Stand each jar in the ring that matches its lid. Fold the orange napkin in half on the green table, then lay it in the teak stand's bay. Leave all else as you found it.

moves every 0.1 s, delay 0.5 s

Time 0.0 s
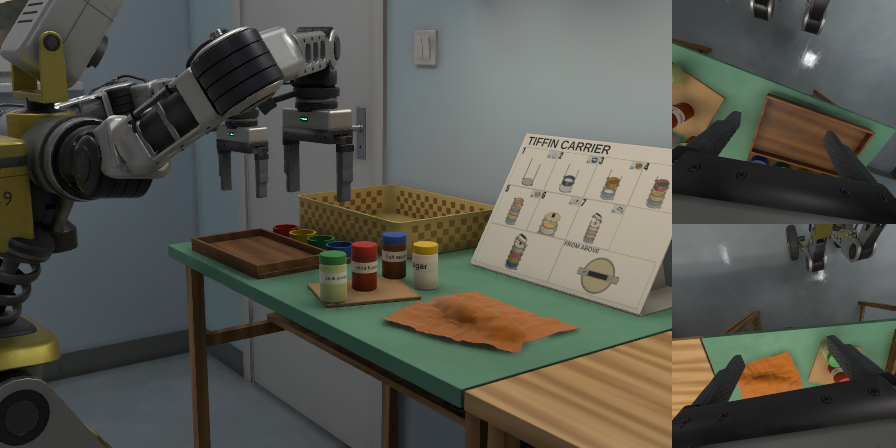C512 R493556567500600500435500576110e472507498 L454570660500600500435500576110e390528690

hold
B503500496
B512500484
B525499469
R502501500 L502501500 B537499456
B545498445
B551497436
R500500499 L501500499 B555496431
B556496430
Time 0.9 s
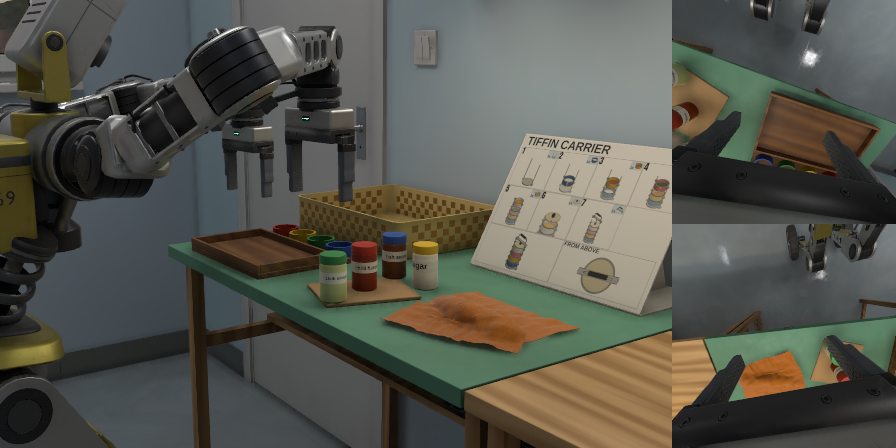C512 R494555566500600500437500578110e472507498 L459570659500600500437500578110e394528691

B554497433
B549497439
B541498448
B531499460
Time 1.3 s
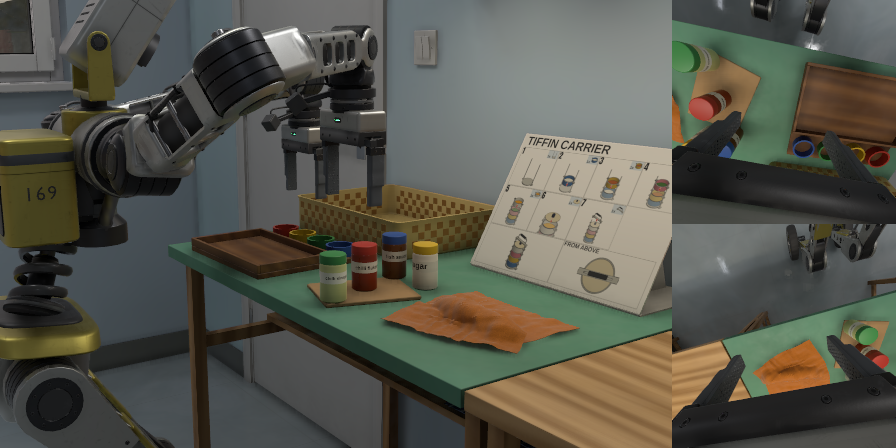C512 R508556557500600500452500588110e473507494 L489570655500600500452500588110e427528697

B520499474
R499499501 L498499501 B509499489
hold
L499500501
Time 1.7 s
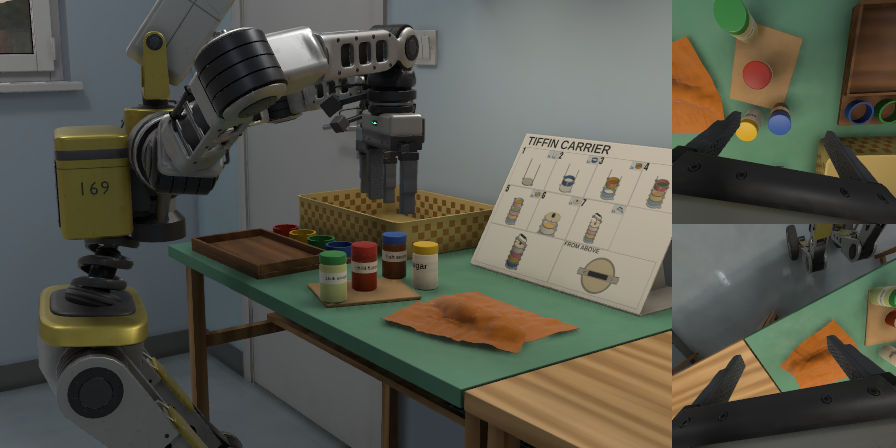C512 R520556544500600500471500596110e474507490 L522570644500600500470500596110e471528698

hold
hold
L500500500
hold
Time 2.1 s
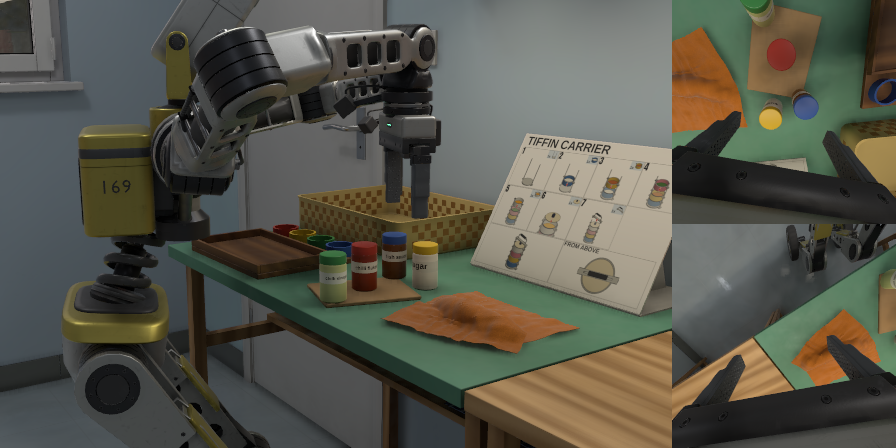C512 R524556539500600500477500597110e474507488 L532570639500600500477500597110e489528695

hold
L496503497500496500463
L491506495500492500500
L486509492500487500500
L481512489500483500500
L477515486500479500500
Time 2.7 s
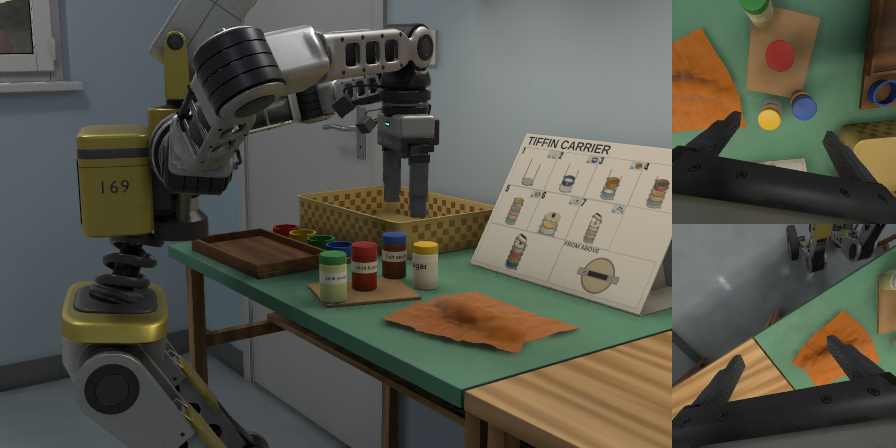C512 R523556540500600500477500597110e473507488 L532570639500600500477500597110e488528696

L475517484500477500500
L476516485500478500500
L479513488500481500500
L484510491500485500500
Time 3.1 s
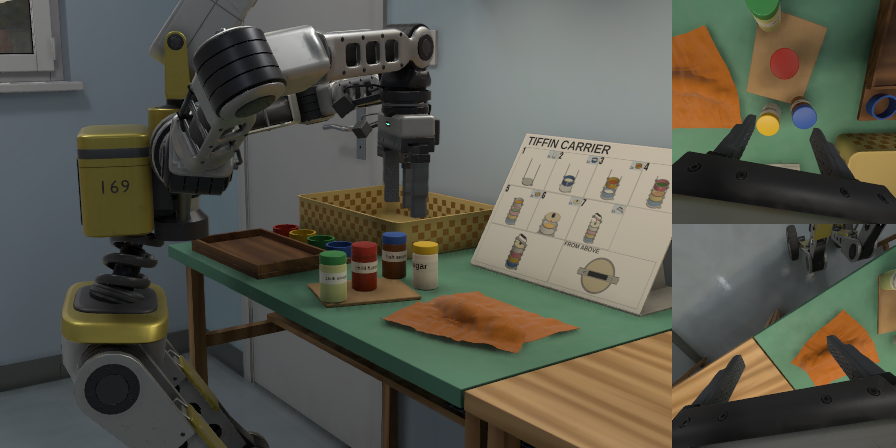C512 R523556540500600500477500597110e474507488 L528572637500600500465500594073e488528696

L489507493500490500500
L494503496499495501500
hold
L500500500500500500500
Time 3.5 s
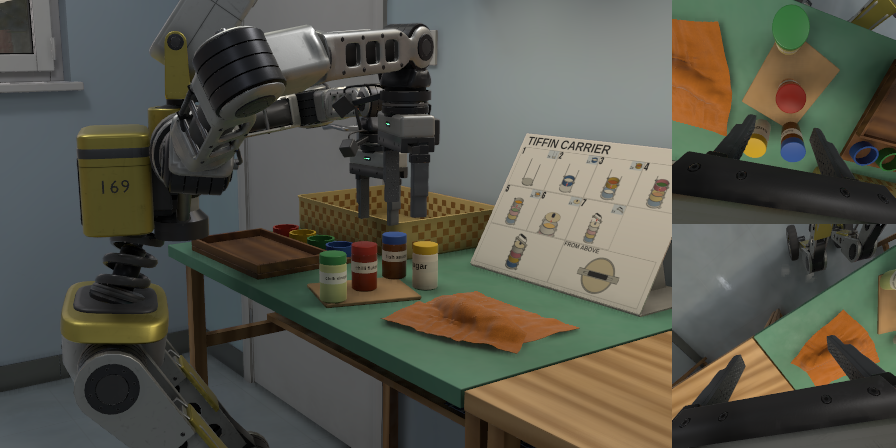C512 R523556540500600500477500597110e474507488 L518579631500600500437500578073e488531696

hold
L500501500
L500507500
L500515500
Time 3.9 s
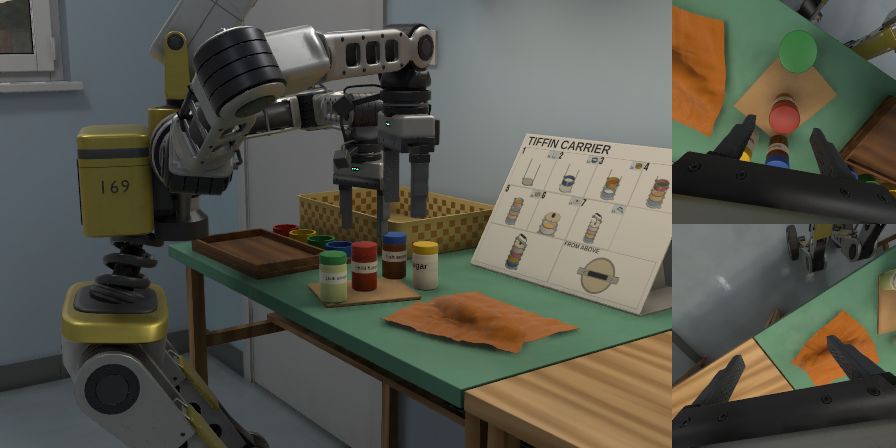C512 R523556540500600500477500597110e474507488 L512583628500600500425500566073e489532696

L500524500
L500529500
L500525500
L500518500500500500460
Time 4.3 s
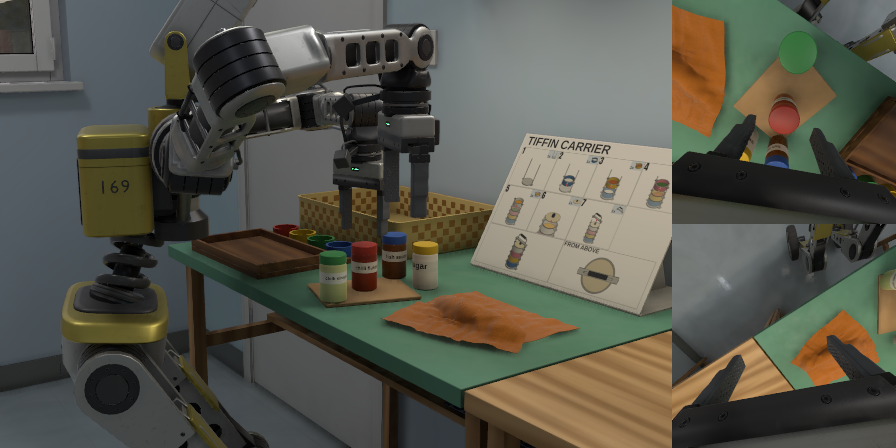C512 R523556540500600500477500597110e474507488 L512583628500600500425500566073e489532696

L500510500500500500460
L500504500500500500460
L500501500500500500490
L500501500500500500490
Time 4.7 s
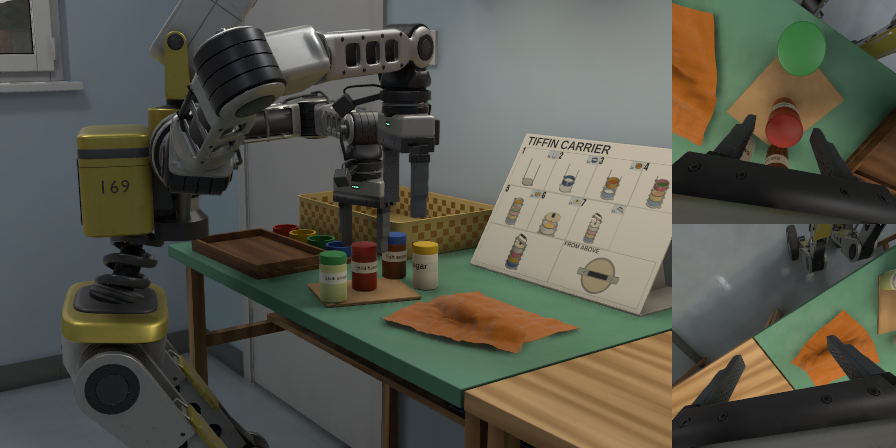C512 R523556540500600500477500597110e474507488 L512592628500600500425500566073e489537696

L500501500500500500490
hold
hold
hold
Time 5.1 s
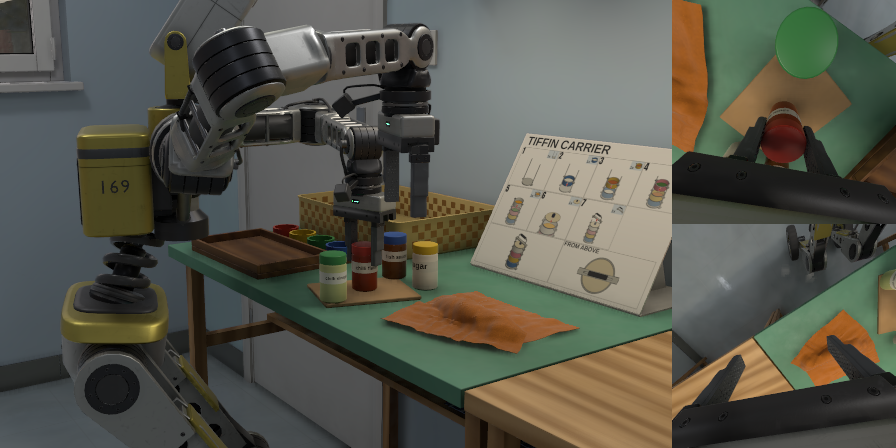C512 R523556540500600500477500597110e474507488 L512597628500600500425500566047e489539696

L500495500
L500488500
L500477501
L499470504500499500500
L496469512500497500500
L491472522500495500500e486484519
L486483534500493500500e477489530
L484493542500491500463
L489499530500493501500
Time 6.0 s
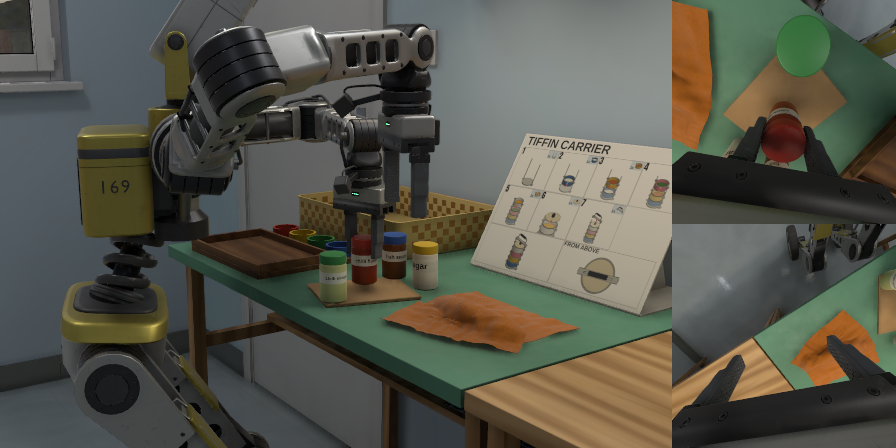C512 R523556540500600500477500597110e474507488 L512592628500600500425500566048e489537696

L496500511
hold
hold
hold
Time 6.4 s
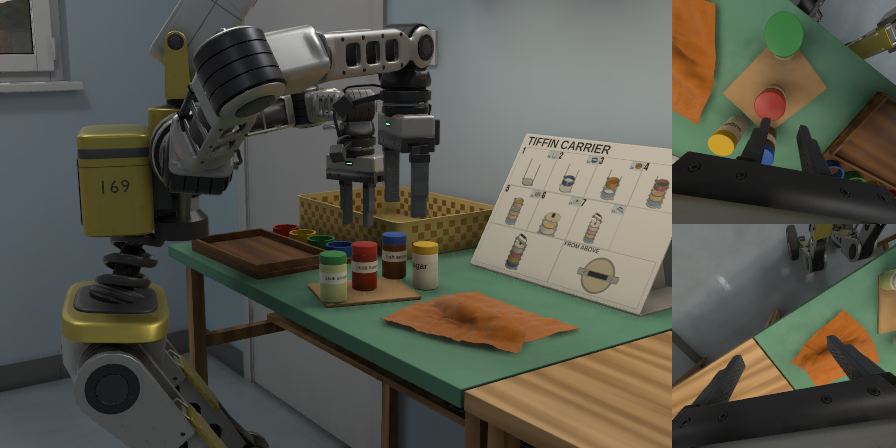C512 R523556540500600500477500597110e474507488 L509581637501600500421501561037e483531705

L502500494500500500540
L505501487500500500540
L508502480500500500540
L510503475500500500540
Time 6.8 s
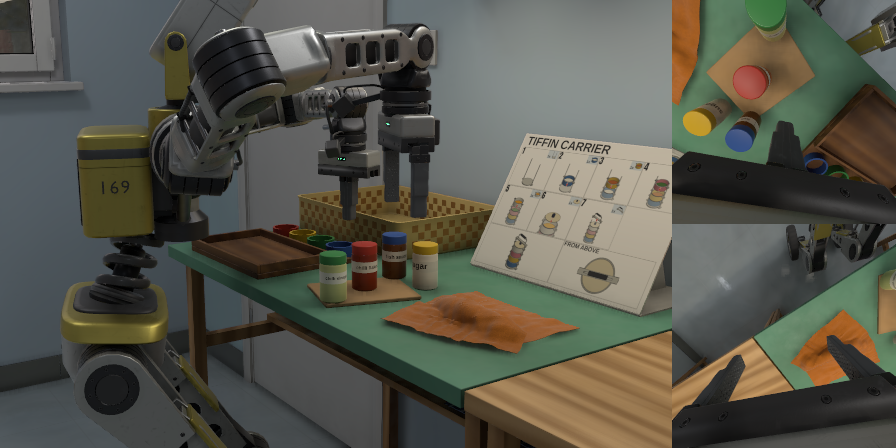C512 R523556540500600500477500597110e473507488 L506580645500600500417500556000e477531711

L511504473500501500540
L510506474500501500540
L507513481500500499533
L504521490
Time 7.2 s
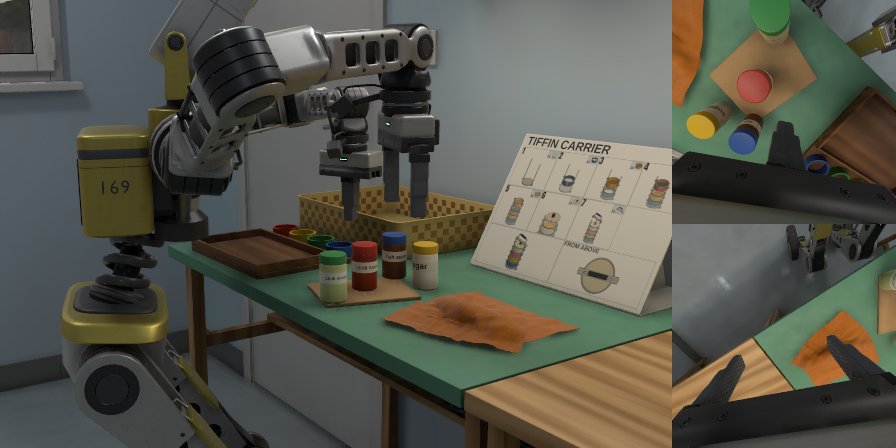C512 R523556540500600500477500597110e473507488 L507580642500600500417500556000e479531709

L502527496
L501529499
L500524500
L499516500500500500460
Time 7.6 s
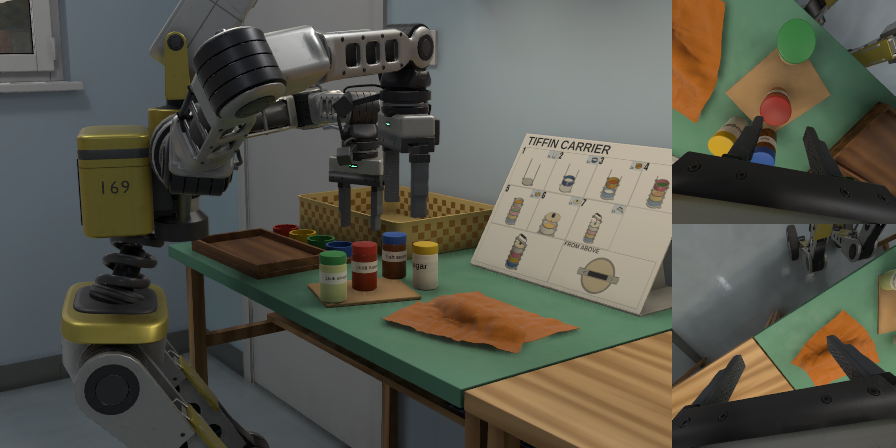C512 R523556540500600500477500597110e474507488 L511582631499600500417499556059e487532699

L499508501500500500460
L500503500500500500460
L501501500500500500490
L501501500500500500490
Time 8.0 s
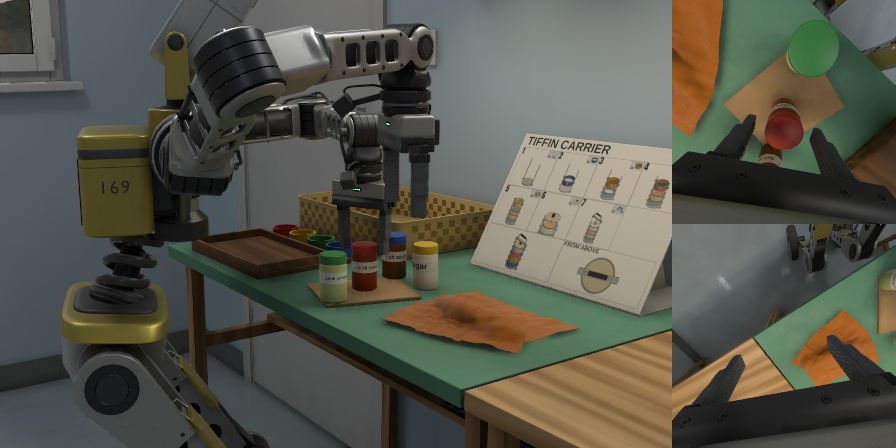C512 R523556540500600500477500597110e474507488 L512593628500600500417500556073e489537696

L500501500500500500490
hold
hold
hold
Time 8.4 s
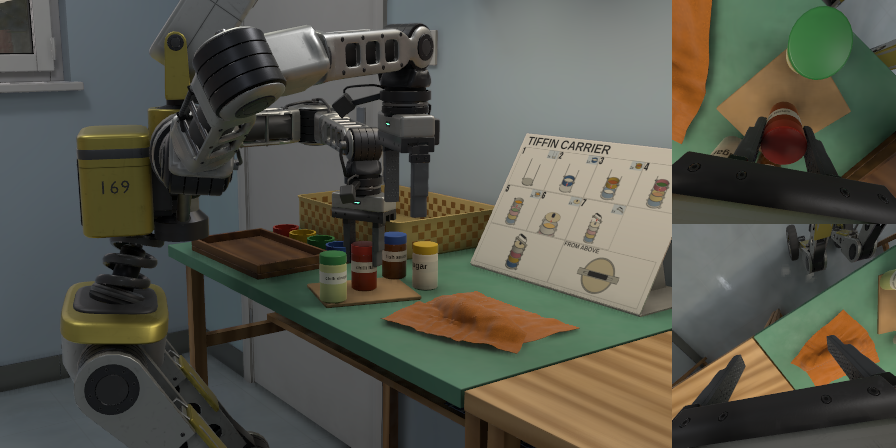C512 R523556540500600500477500597110e474507488 L512598628500600500417500556047e489539696

L500495500
L500487500
L500477501
L499471504500499500500
L495469512500497500500
L491471522500495500500
L487481533500493500500e477489530
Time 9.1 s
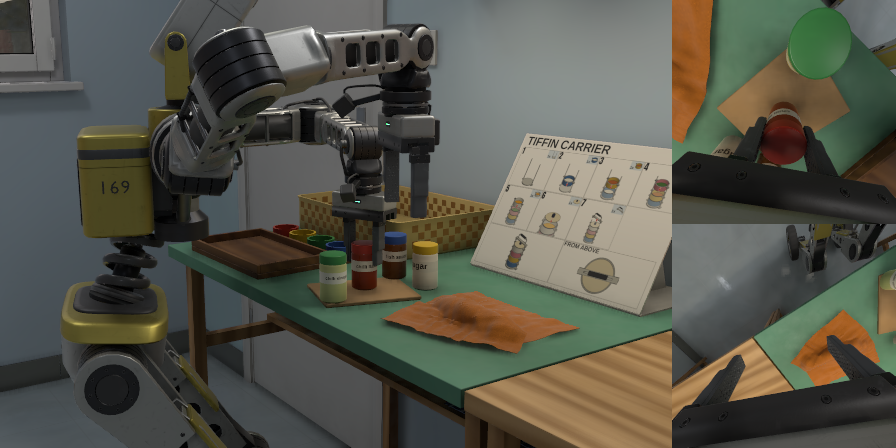C512 R523556540500600500477500597110e474507488 L512596628500600500417500556047e489539696

L484493542500490500500e470494535
L482499547500489500500
L481500548500489501500
L480501548500489501500
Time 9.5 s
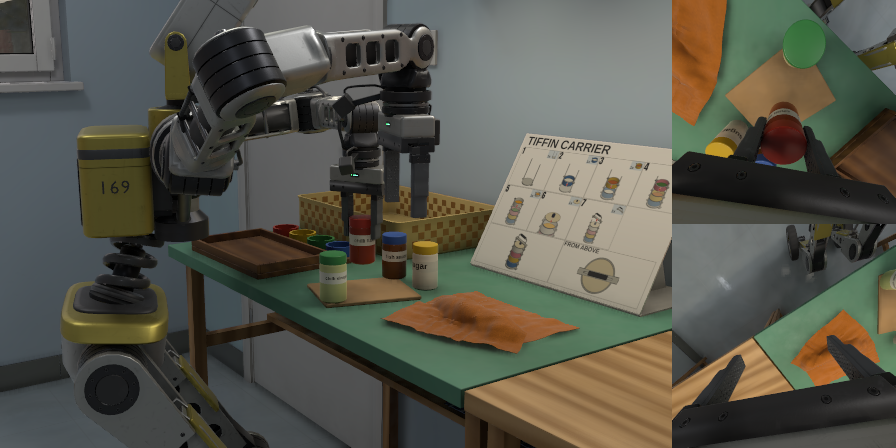C512 R524556540500600500477500597110e474507488 L511584632500600500416500554047e487534699

L481501548501489500500
L481501548501489500500
L481500547500489501500
L481500548500489501500
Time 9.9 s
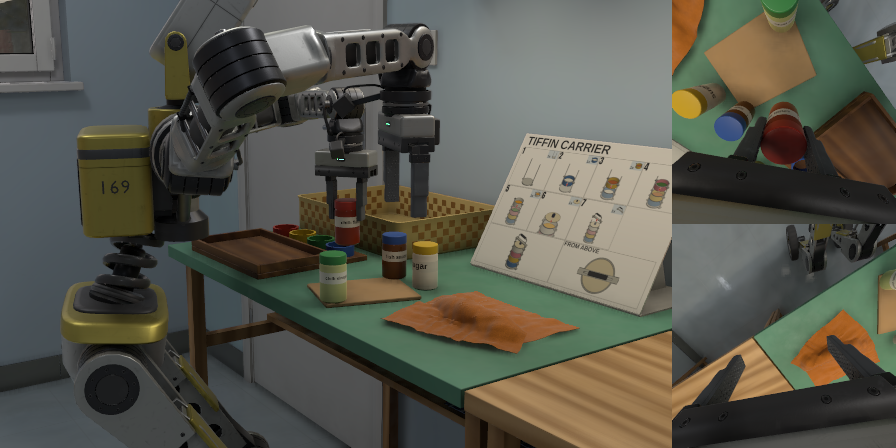C512 R523556540500600500477500597110e474507488 L504581651501600500409501540047e474531714

L481500548501489500500
L482501548501488500500
L482501548500488500500
L481500548500489500500
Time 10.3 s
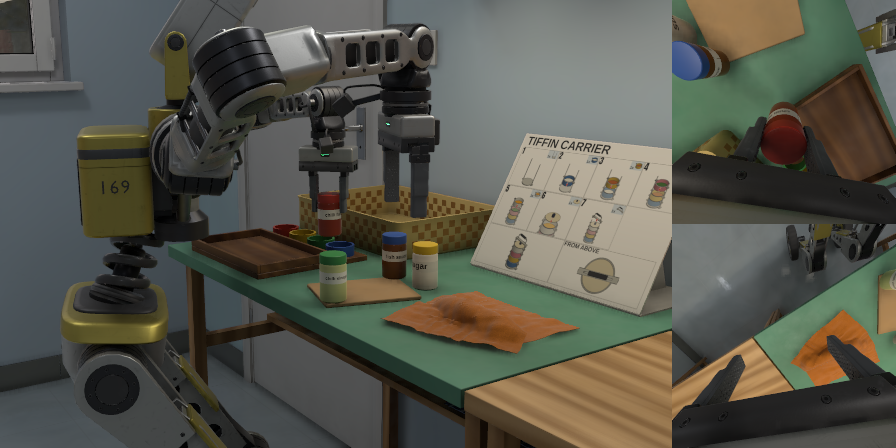C512 R523556540500600500477500597110e473507488 L495581672500600500403500524047e453534727

L481500547501489500500
L482500547501489500500
L482501548500489500500
L482501546500489501500
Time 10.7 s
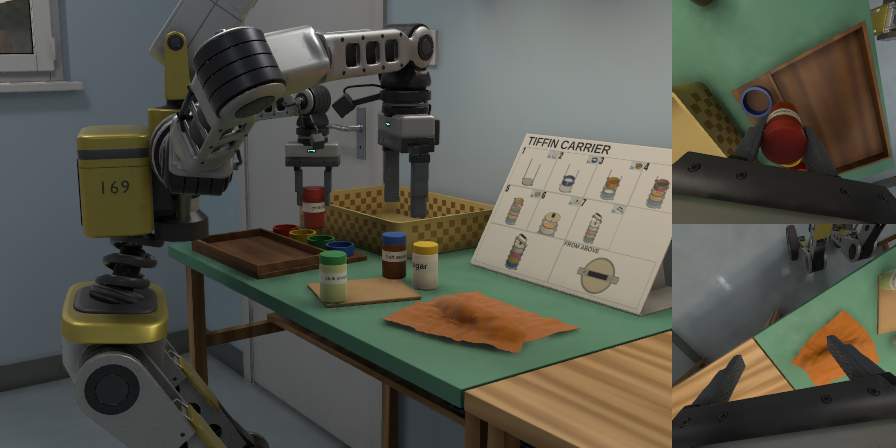C512 R523556540500600500477500597110e473507488 L487582694500600500400500507047e430537733

L483501543500490501500e479504495
L486503537501492500500e484505495
Re500501500 L488505529501494500500e488504496
L493507518501496500500
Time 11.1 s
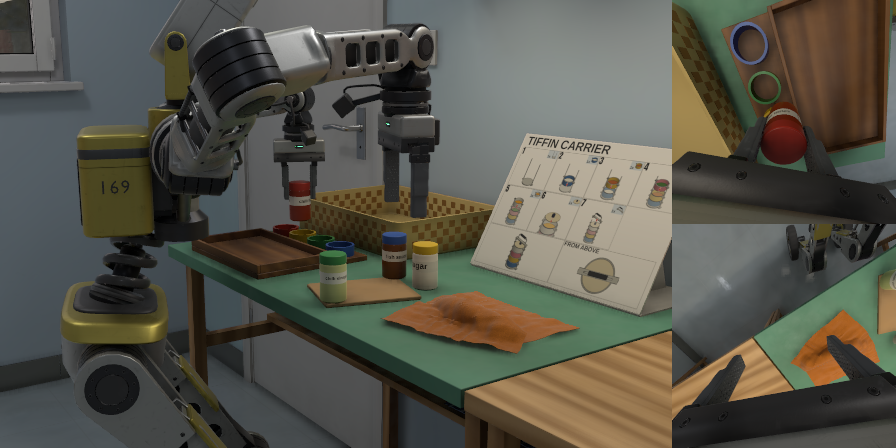C512 R523556540500600500477500597110e473507488 L478582715500600500401500490047e411539732

L497509509500498500500
L498506504500499500500
hold
L500500499
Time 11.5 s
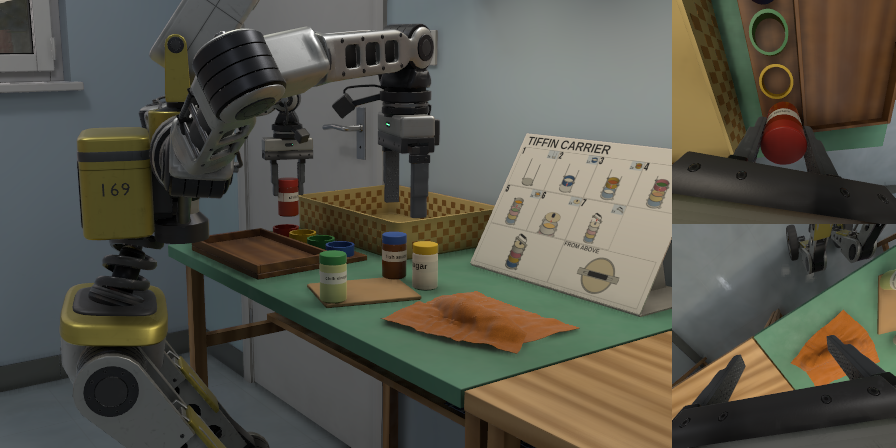C512 R523556540500600500477500597110e473508488 L471584733500600500403500476047e401541730

hold
hold
hold
L501505501
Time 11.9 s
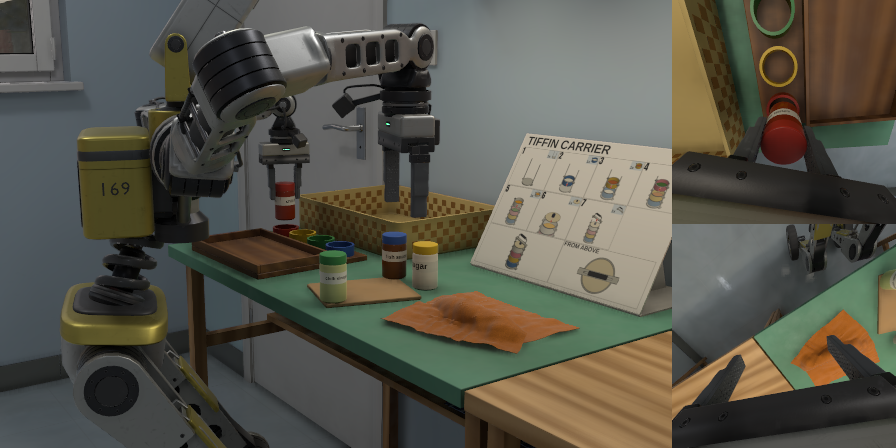C512 R523556540500600500477500597110e473508488 L470586737500600500404500473047e399541729

L501512502
L500517502
L500518501
L500516501
L500513500
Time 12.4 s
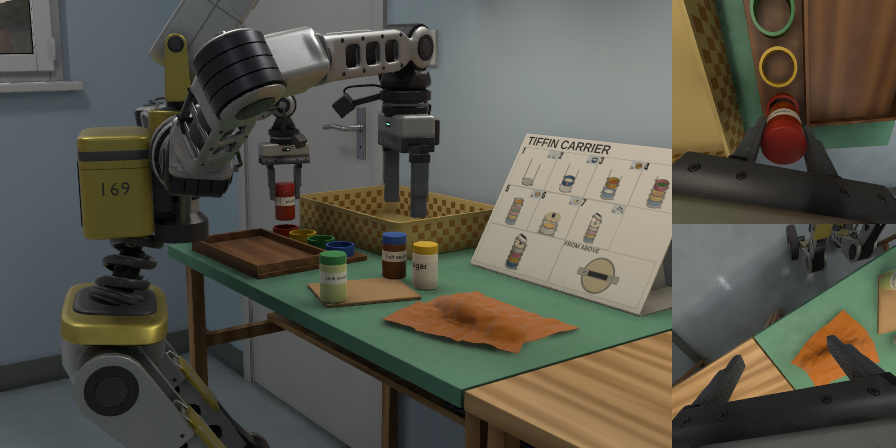C512 R523556540500600500477500597110e474508488 L470587737500600500404500473047e398541729

L500508500
hold
hold
L500502500500500500513
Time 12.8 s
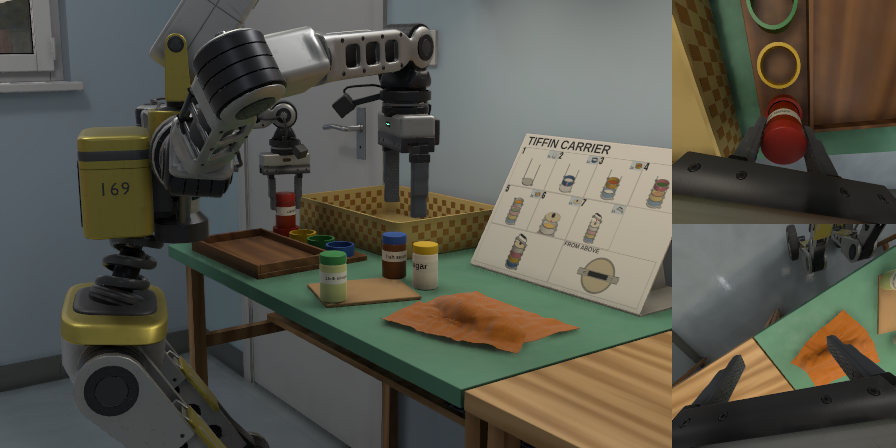C512 R523556540500600500477500597110e474508488 L470594737500600500404500473047e398541729

hold
hold
hold
L500498500
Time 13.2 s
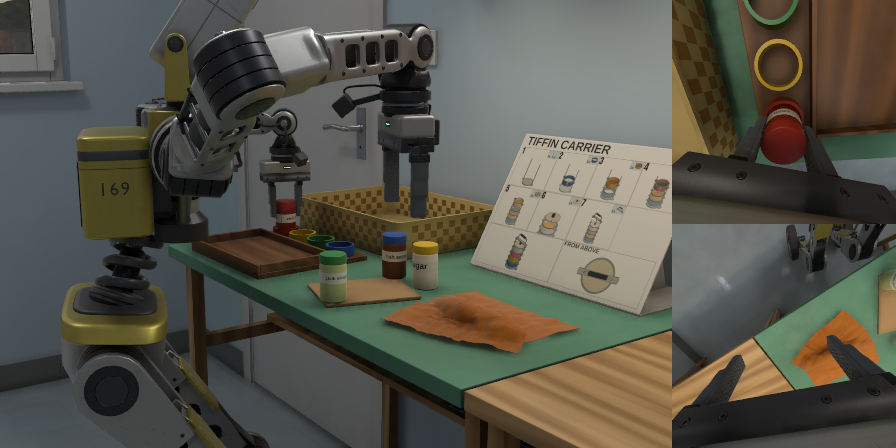C512 R523556540500600500477500597110e473508488 L470597737500600500404500473047e398541729

L500493500
L500486500
L500478500
L500471499500500500513
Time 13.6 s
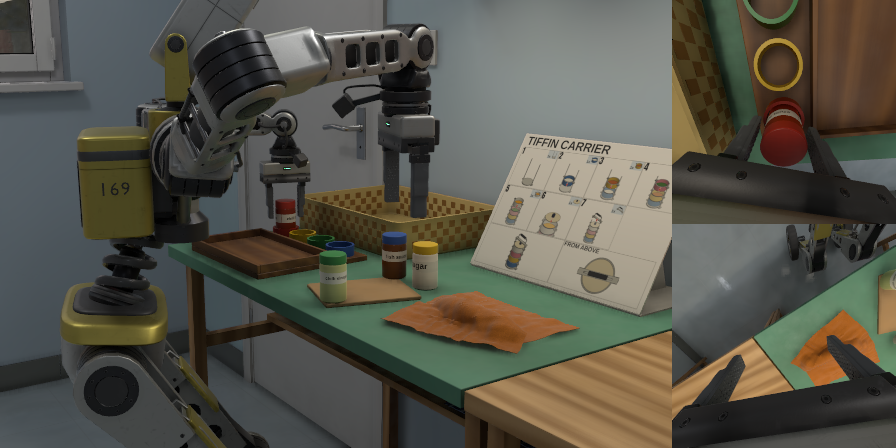C512 R523556540500600500477500597110e474508488 L470597737500600500404500473060e398541729

L502467497
L506468492500499500500
L513478482500498500500
L519489472500498500500
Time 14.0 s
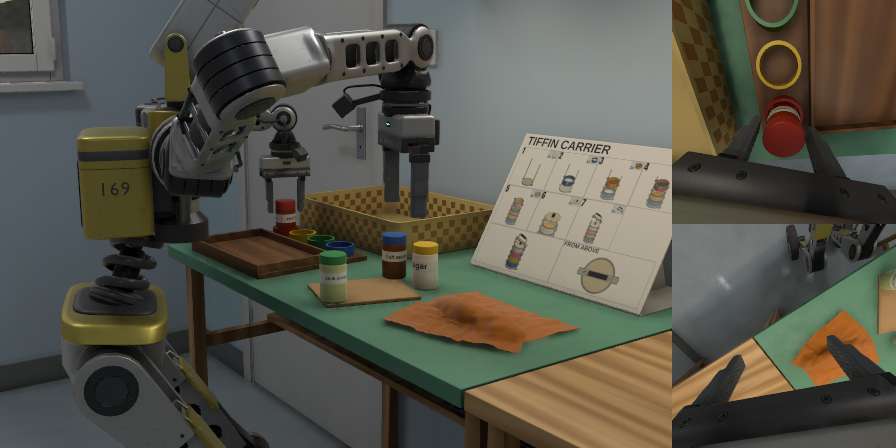C512 R523556540500600500477500597110e474508488 L470593737500600500404500473060e398541729

L525497465500497500500
L529501460500496500500
L530503458500496500500e537495505
Re500499499 L530503457499496500500e539492504
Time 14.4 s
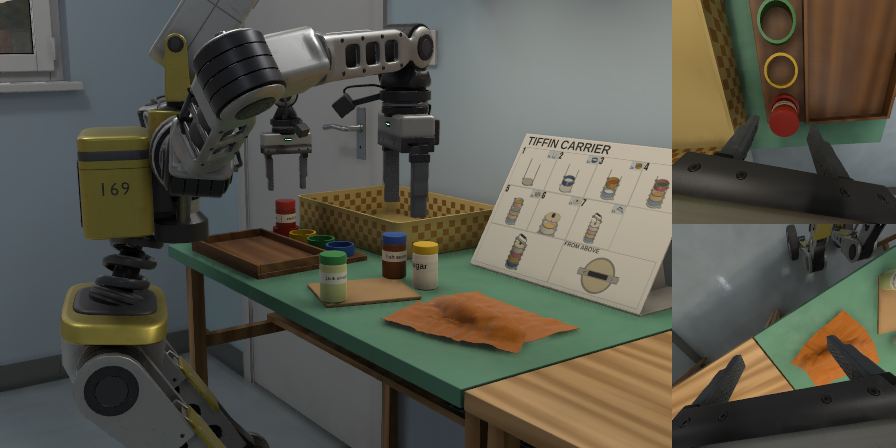C512 R523556540500600500477500597110e474508488 L472579735500600500404500472073e400540729

L530503457499496500500
L530502458500496500500
L530502458500496500500
L530502458500496500500
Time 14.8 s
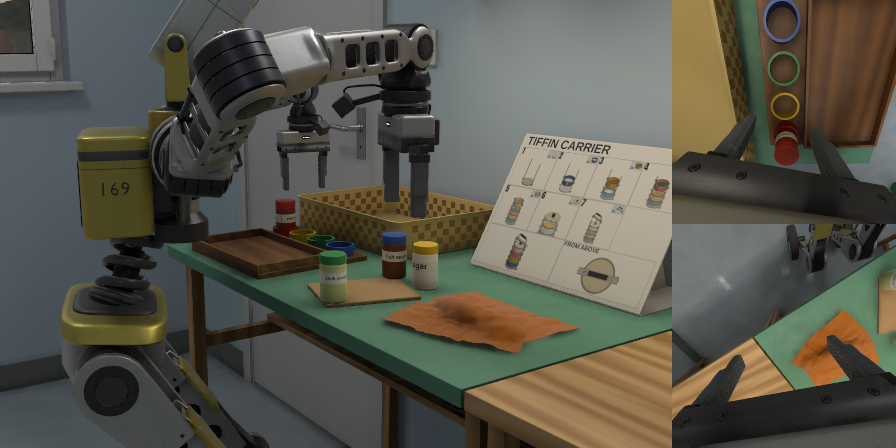C512 R523556540500600500477500597110e474508488 L483578719500600501406500467073e412539732

L529503457500496499500
L530503457499496499500e546494484
L530502458499496500500e546493480
L530502458500496500500e544494477
